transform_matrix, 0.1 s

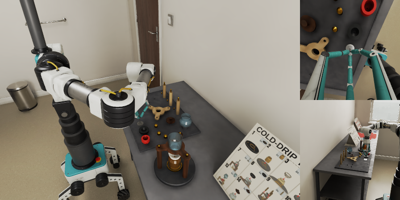R 409 -196 832, 0 0 -100, -97 24 0, 8, tips 0 -8 199, 9 5 199, -10 6 199. Base. Camera 230 -982 1497, 25 78 -57, 94 -34 -5
matrix: -0.244 -0.970 -0.002 0.409 -0.970 0.244 -0.001 -0.196 0.001 0.001 -1.000 0.832; gripper: 0.008; thumb: 0.000 -0.008 0.199; index: 0.009 0.005 0.199; middle: -0.010 0.006 0.199
base: 0.000 0.000 0.000

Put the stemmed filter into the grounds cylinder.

matrix: -0.244 -0.970 -0.002 0.409 -0.970 0.244 -0.001 -0.199 0.001 0.001 -1.000 0.851; gripper: 0.000; thumb: 0.000 0.002 0.196; index: -0.006 -0.003 0.193; middle: 0.004 -0.002 0.193
